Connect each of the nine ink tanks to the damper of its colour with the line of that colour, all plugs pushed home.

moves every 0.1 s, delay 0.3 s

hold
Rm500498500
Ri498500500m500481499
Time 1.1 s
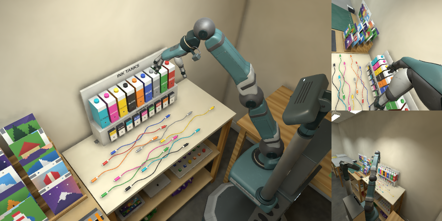C547 R504675466500600499403500525096t515488623i521606624m504606625e587692450

Ri496500500m500456485
Ri495500500m501444462
Rm502457456
Ri498500500m502480467
hold
Rm501498493
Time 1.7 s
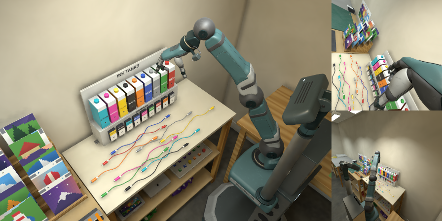C547 R504675466500600499403500525077t515488623i517605624m505554601e587692450

Rm500500495
R500499500e500499500
R500496500e500496500
R500491500e500491500
R500487500e500487500
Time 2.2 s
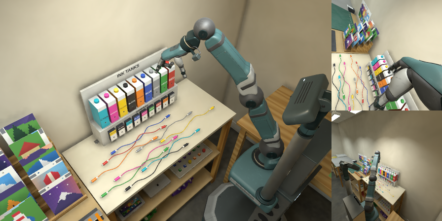C547 R504675466500600499403500525072t515488623i516605624m506543575e587692450

R500484500e501483500
R500480500e496483501
R500476500e487487503
R500473501e482490504
R500475501e490485503
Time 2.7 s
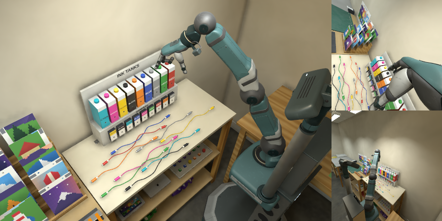C547 R504668466500600499403500525072t515488623i516605624m506544574e587687450

R500477500e498479500
R500476500e500478500
R500477500e501478500
R499477500e500478500
R500476500e500478500
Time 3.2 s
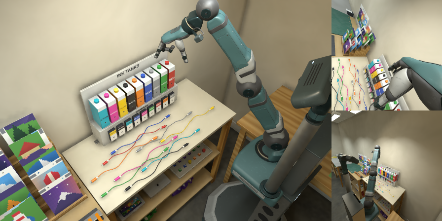C547 R504656466499600499403499525072t515488623i516605624m506544574e581678451

R500476500e500478500
R499477501e500478500
R499477501e500478500
R500476500e500478500
R500476500e500478500
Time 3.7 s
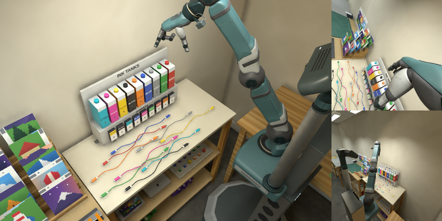C547 R504642466499600499403499525072t515488623i516605624m506544574e581666451

R499476500e501478500
R499477500e501478500
R500477500e501478500
R500478500e501477500
R500477501e501478500
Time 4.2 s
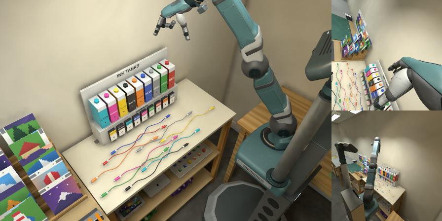C547 R504629466499600499403499525072t515488623i516605624m506544574e581653451

R500476501e500478500
R499477500e500478500
R499477500e500478500
R500477500e501478500
R500476500e501478500
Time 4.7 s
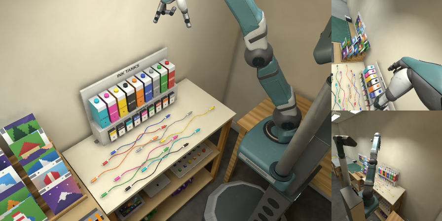C547 R504617466499600499403499525072t515488623i516605624m506544574e581641451

R500477500e501478500
R500480500e509472498
R500484500e522466495
R501488500e516476496
R501492500e504490499
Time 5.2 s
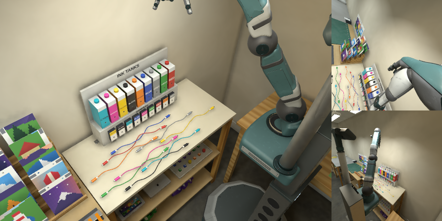C547 R504605466499600499403500525072t515488623i516605624m506544574e581628451

Re500498500
hold
hold
hold
hold
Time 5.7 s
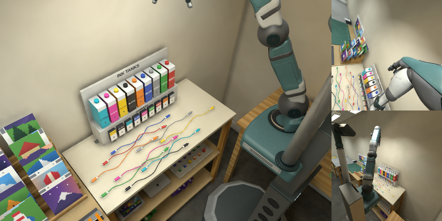C547 R504601466500600499403500525072t515488623i516605624m506544574e587618450

hold
B500500497
B500500491
B500500483
R500500501 B500500476
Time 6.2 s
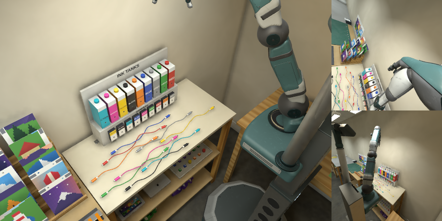C547 R504601466500600499403500525072t515488623i516605624m506544574e587618450

R500500502 B500500469
B500500463
B500500457
B500500452
B500500447
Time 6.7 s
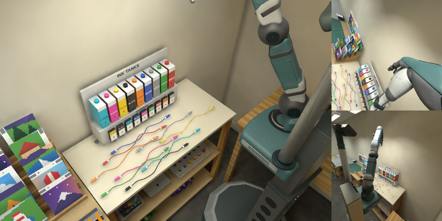C547 R508601478500600499406500533072t515488623i516605624m506544574e588618453

B500500441
B500500436
R501500501 B500500432
B500500429
B500500426
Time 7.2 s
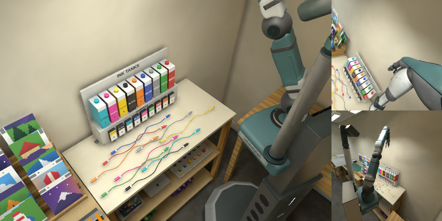C547 R520601502500600499414500552072t515488623i516605624m506544574e594618462

R501499500 B500500422
B500500420
B500500418
B500500417
B500500416
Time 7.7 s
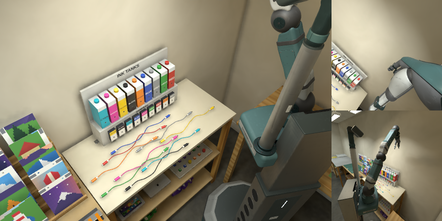C547 R546600532499600500432500574072t515488623i516605624m506544574e605618473

B500500417
B500500417
R501500500 B500500417
B500500419
B500500421
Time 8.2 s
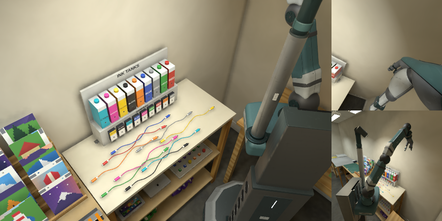C547 R583600556499600500459500591072t515488623i516605624m506544574e620618480

B500500424
B500500427
B500500432
B500500436
B500500440
